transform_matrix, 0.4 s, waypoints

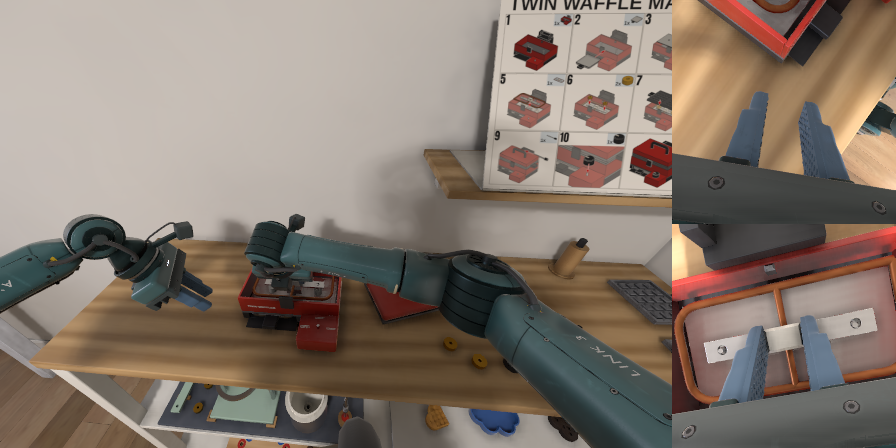R 511 133 81, 48 0 -88, -1 -100 -1, 27. L 424 295 105, 19 -43 -88, -92 -40 0, 26. Base. Head 4 36. Camera 117 6 522, 81 6 -58, 7 -100 0
right matrix: 0.880 -0.008 0.475 0.511 -0.010 -1.000 0.002 0.133 0.475 -0.006 -0.880 0.081; gripper: 0.027
left matrix: 0.350 -0.917 0.191 0.424 -0.811 -0.398 -0.429 0.295 0.469 -0.005 -0.883 0.105; gripper: 0.026
base: 0.000 0.000 0.000
head: 0.073 0.621

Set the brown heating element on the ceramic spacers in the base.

right matrix: 0.880 -0.008 0.475 0.510 -0.010 -1.000 0.001 0.133 0.475 -0.006 -0.880 0.070; gripper: 0.000
left gripper: 0.027
head: 0.073 0.624
